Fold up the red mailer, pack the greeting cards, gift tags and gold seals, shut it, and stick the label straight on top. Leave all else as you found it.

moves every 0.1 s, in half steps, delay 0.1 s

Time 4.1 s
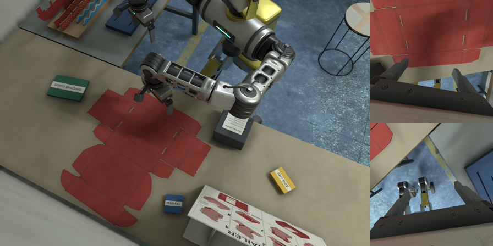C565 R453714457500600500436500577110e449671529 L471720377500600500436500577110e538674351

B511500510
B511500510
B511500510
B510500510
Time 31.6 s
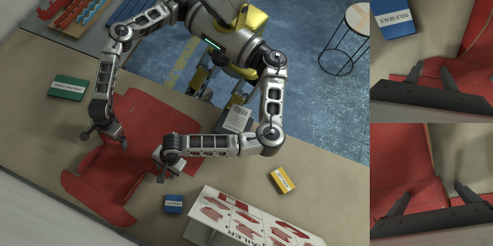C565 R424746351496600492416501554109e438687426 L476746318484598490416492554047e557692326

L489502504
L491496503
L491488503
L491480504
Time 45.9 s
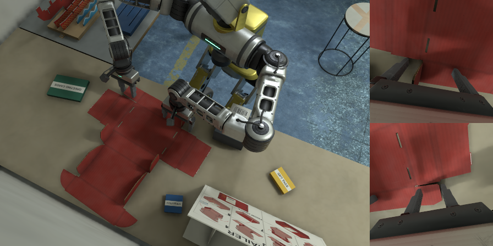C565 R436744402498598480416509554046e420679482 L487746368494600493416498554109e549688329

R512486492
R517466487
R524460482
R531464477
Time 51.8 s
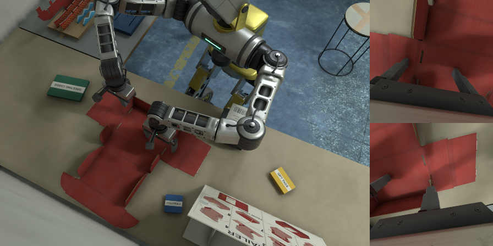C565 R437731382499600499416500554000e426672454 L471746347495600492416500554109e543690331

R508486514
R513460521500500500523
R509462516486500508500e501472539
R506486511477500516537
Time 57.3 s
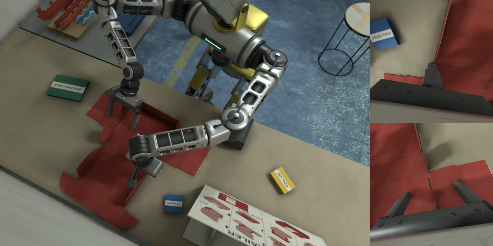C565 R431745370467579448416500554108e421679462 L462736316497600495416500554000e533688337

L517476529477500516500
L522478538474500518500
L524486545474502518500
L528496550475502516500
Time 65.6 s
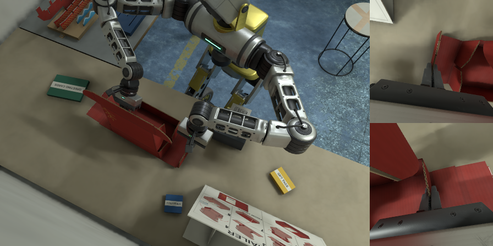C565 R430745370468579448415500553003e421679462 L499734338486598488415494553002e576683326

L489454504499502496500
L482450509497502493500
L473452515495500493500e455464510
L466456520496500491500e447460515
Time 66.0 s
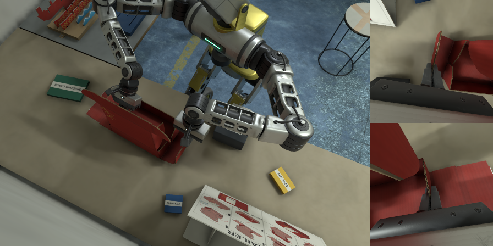C565 R430745370469579447415502553003e421679463 L496726340488598487415496553002e573680326

L461462524494502491500
L457470527494502491500
L454478528494502491500
L456484529493502493500
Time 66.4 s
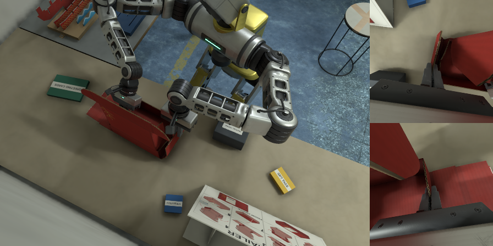C565 R430745370469579447415502553003e421679463 L486718346496598482415506553002e556672331

L472492519497502495500
L488496508498502500500
hold
hold
L498500502500502502538
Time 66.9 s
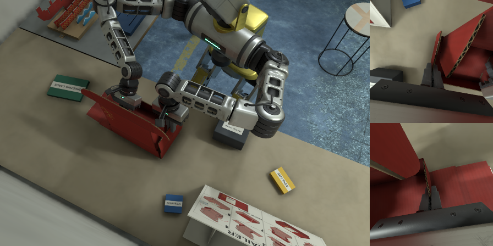C565 R431745370469579447415502552003e421680463 L483718348499598481416510553002e551670333

hold
L496500499
hold
L510500490502500502500
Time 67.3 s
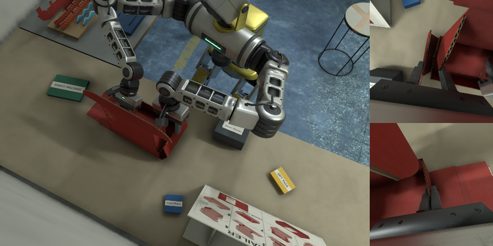C565 R431745370468579448415500553003e421679462 L483717348498598480416509553041e551670333

L535494474505500507500
L553488455508500512490
L557488443511500516500
L548498435513500517466
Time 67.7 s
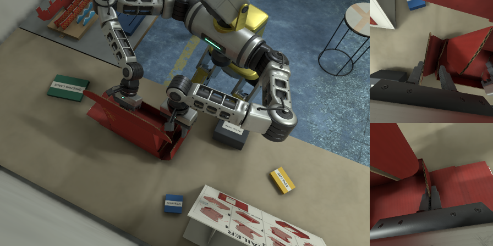C565 R431745370468579448415500553003e421679462 L492715342491598484416501554030e567674328

L533512431512500514500
L515536440510500514500e558534492
L498566463506500513500e540538493
L488582486504500513500e525536494
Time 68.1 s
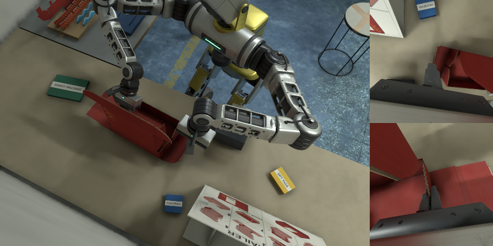C565 R431745370468579448415500553002e421679462 L498720329479597492416486553000e581682326

L482582499504498509500
L479558504503498505500
L474528510500500500500
L467502514495502493500
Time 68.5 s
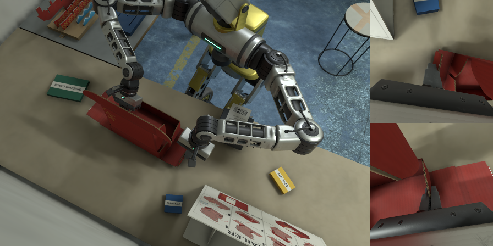C565 R431745370468579448415500553002e421679462 L495734329473596494417480552000e580686326

L465484512489500482500
L464476510482500474500
L462476509481500470500
L459480511481500470500
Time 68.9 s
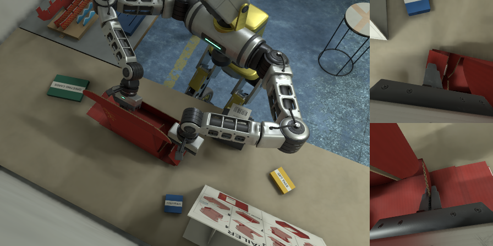C565 R430745370467579448415500553002e421679462 L488730332488598486416497554000e563680327

L457484513482498474500
L459486515485498481500
L462486518
L467486516501500504500
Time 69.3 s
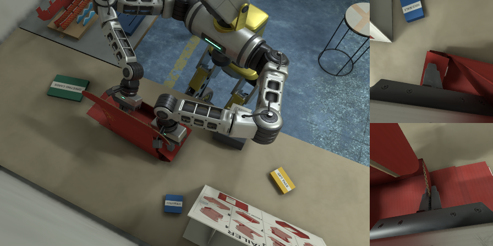C565 R430745370467579448416500554002e421679462 L480726335504597475417517553000e547675332

L469488515511500516500
L473492513516502525500
L482496511517502528500
L490502508519500530500
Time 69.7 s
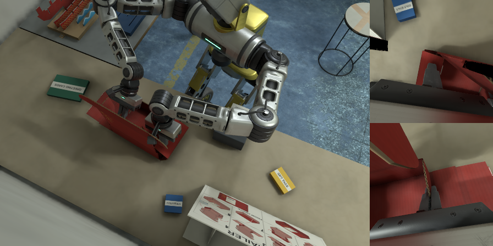C565 R430745370467579448416500554002e421679462 L476724337491598482416502554000e551677330

L495504505519500532500
L497506504517500531500
L497508504517500529500
L499508504512500523540e546516490
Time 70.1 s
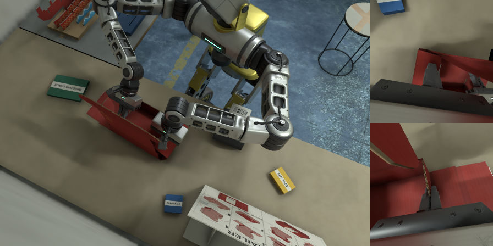C565 R430745370467579448416500554002e421679462 L475724338468595494418476552000e564683326

L499506504506500511540
L495502503502500502533
hold
hold
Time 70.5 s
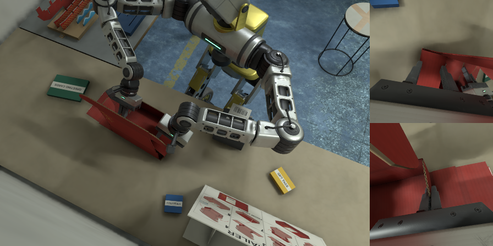C565 R430745370467579448416500554002e421679462 L475725338461592498420467551046e567684326

hold
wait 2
L503506496
L507508493500500500511
L510510492
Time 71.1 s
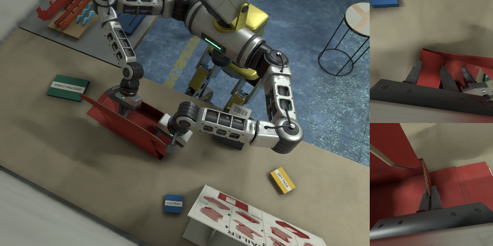C565 R430745370467579448416500554002e421679462 L476725338461592498420467551047e567684326

L507510493501498504518
L503514496503496517500
L498518500505496527495
L493520503507496528500
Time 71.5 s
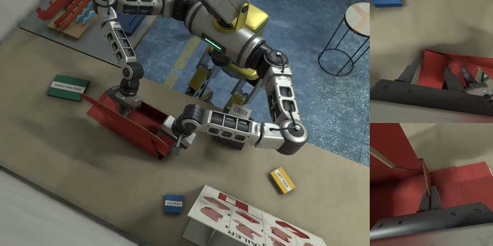C565 R430745370467579448416500554002e421679462 L477726337452588498423459549066e575688325

L491520504506496523486
L491520506501496516500
L491520506497494508480
L494524509486492498500
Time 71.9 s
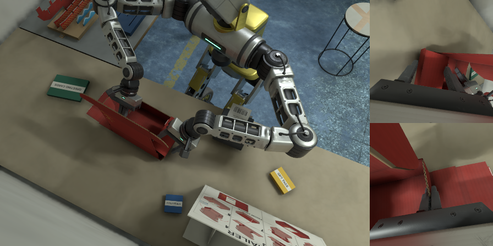C565 R430745370467579448416500554002e421679462 L476729338439579498429446545066e580692325

L496530509473492489478
L494532509468492484500
L493532507469492480496
L495530507469494480500
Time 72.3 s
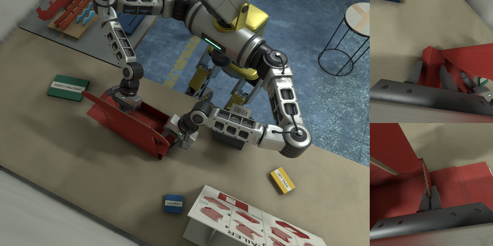C565 R430745370467579448416500554002e421679462 L475734340445580478423460549042e570690325

L495538507470496476495
L499538504468496476500
L500524500467496478493
L505510497471498483500
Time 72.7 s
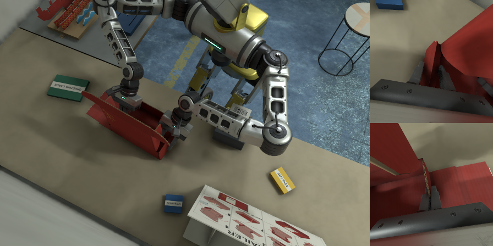C565 R430745370467579448416500554002e421679462 L475740342459580457416486553031e556687327

L507502495478500486486
L507498493487500492500
L503496494
L503498494
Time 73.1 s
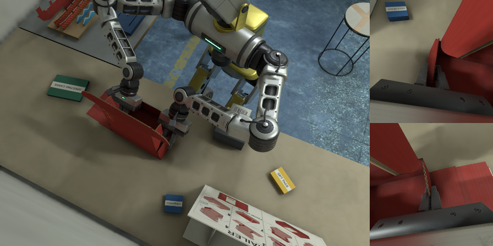C565 R430745370467579448416500554002e421679462 L476740341466577446416500554018e552686328

L503498494
hold
hold
L501512496500498500491
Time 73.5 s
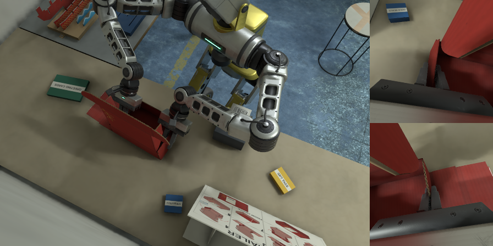C565 R430745370467579448416500554002e421679462 L477740341465577446416500554018e552686328

L501522496e496504501
L498530498
L498536498500500498508
L500538498494502497500
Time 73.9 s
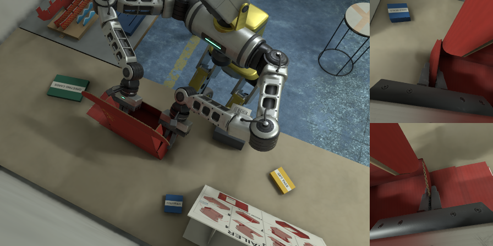C565 R430745370467579448416500554002e421679462 L477741341465576445415500553011e552686328

L500538498487502496500
L503534496485500495500
L502534498487500496500
L504536499491502496500
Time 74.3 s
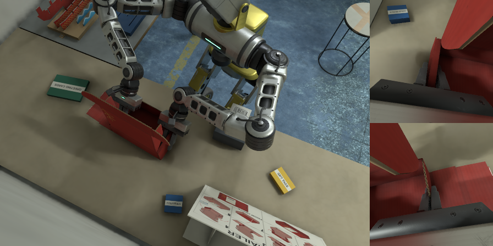C565 R430745370467579448416500554003e421679462 L476742341468574441416506553019e549686329

L502536498494502499494
L502524498501500506500
L500514498508500512482
L500514498506500509500
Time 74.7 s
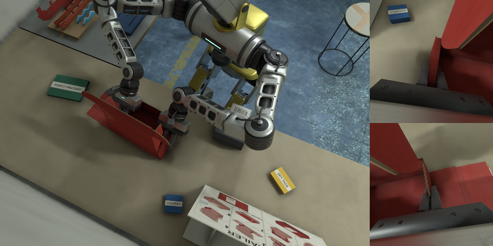C565 R430745370467579448416500554002e421679462 L477743341468575443416505553015e550686329

L496518497501500504500
L496518497500500500500
hold
hold
R499532504502500500511
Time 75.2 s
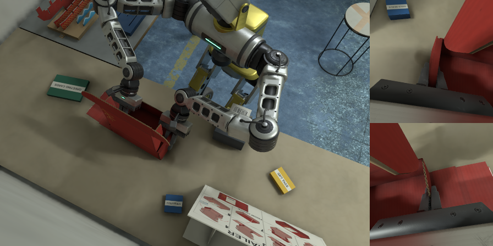C565 R430745370467579448416500554002e421679462 L477743341466577446415501553013e552686328

hold
hold
hold
R500530502500502500518
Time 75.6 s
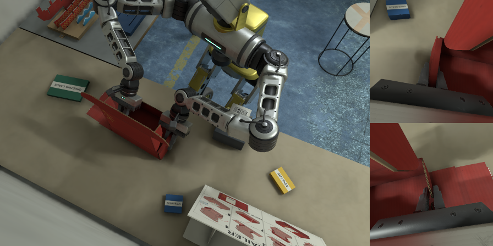C565 R430745370467579448416500554012e421679462 L477743341466577446415501553013e552686328

R500518502
R506502501500498498500
R514472515e503478519
R519440530
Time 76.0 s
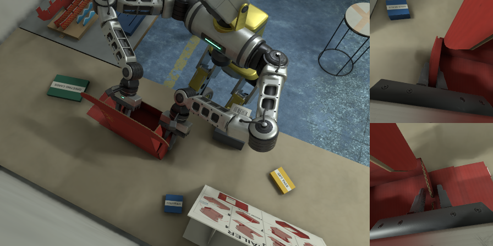C565 R431744371468580449416500554030e422677463 L477743341466577445415501553013e552686328

R518426538502500498500
R507434540507500493506
R487456538515500486500
R467480537524498478509
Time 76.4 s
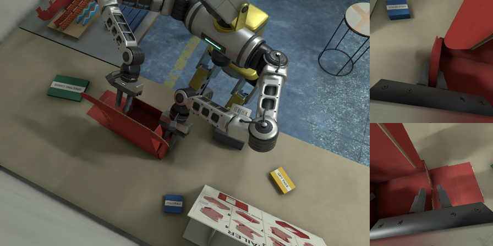C565 R433729380470582451416501554036e423671473 L477743341466577445415501553013e552686328

R457494535527498474500
R456498533527498474504
R451508534527498474500
R450516532525498476500
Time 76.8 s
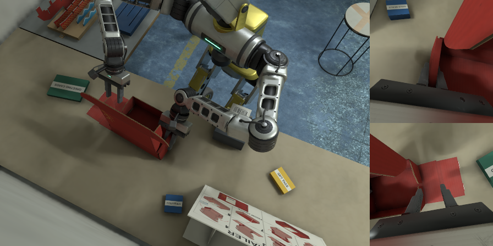C565 R424727388487594469416506553044e422673476 L477743341466577445415501553013e552686328

R453528526519498483500
R458538517512498490500
R463546512e496514497
R466548508
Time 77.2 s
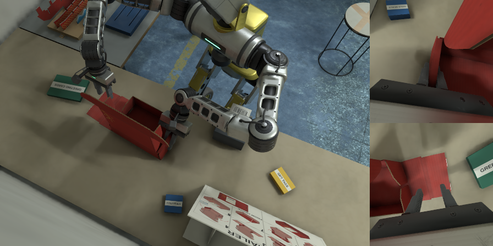C565 R414734393498598481416509553044e421677475 L477743341466577445415501553013e552686328

R469548505
R471548505
R483530503
R494510501
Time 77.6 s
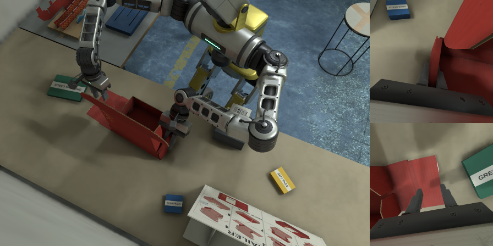C565 R408743394498598481416509553044e420680476 L477743341466577445415501553013e552686328

hold
R498502498
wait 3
R500510500
R500518500502502498500
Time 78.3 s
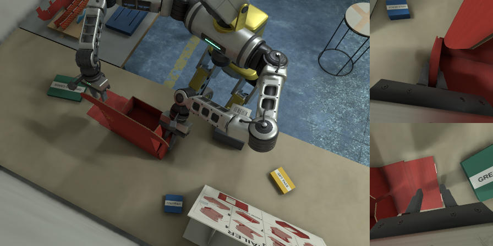C565 R408744394498598480416509553044e420681476 L477743341466577445415501553013e552686328

R498518500
R500512498
R503508496
R507508493
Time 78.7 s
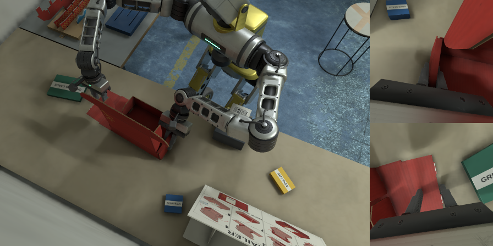C565 R408746394498598481416508554044e420681475 L477743341466577445415501553013e552686328

R512506492
R514506490
R510502492
R510496492
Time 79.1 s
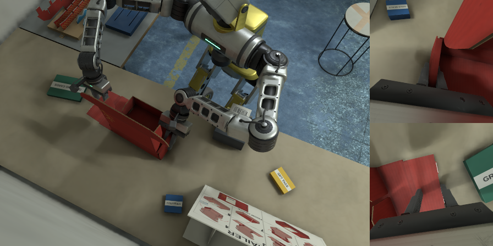C565 R409746394497598482416507554046e420681474 L477743341466577445415501553013e552686328

R512486492
R514478490
R517472487
R521468483496498497508
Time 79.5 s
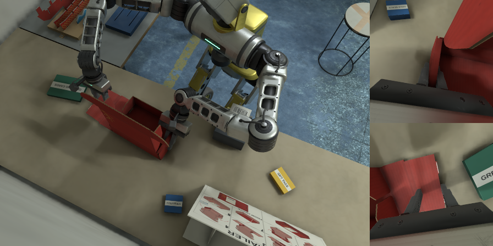C565 R409743394496598482416507554047e420679474 L477743341467577445416501553013e552686328

R526468480
R528472479499498496500
R531478477
R531486477
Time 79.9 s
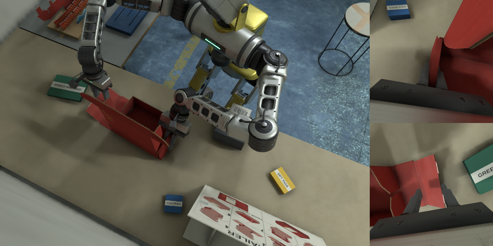C565 R413735391496598483416506554048e421676472 L477743341467577445415501553013e552686328

R524506482498498498500e502492488
R517524487500498502490
R512526490500498500500
R514528490499498494460
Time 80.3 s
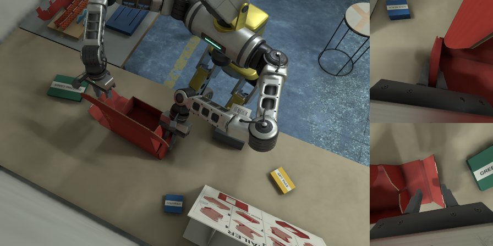C565 R415733390492598484416502554042e422674470 L477743341467577445415501553013e552686328

hold
hold
hold
hold
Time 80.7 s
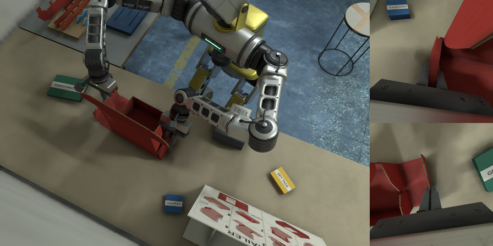C565 R417736389495599483416505553002e421675470 L477743341466577445415501553013e552686328

hold
R498498498
R498482498
R501464496
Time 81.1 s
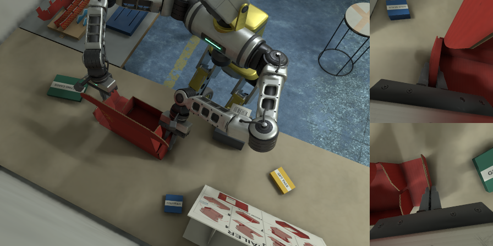C565 R417736389496598483416506553002e421675470 L477743341466577445415501553013e552686328

R508454491501500504500
R517452485503500505500
R528454479503500507500
R535460474503500507500
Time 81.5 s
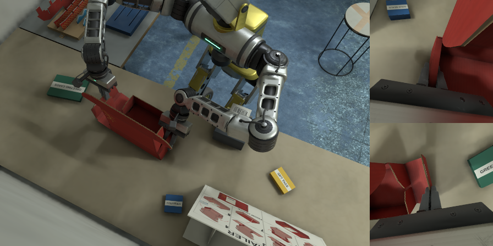C565 R419725387493599485416502554002e424669466 L477743341467577445415501553013e552686328

R542468469503500505500
R544476467503500507500e521472463
R544484467504500509500e524472460
R540490469504500509500e522478459
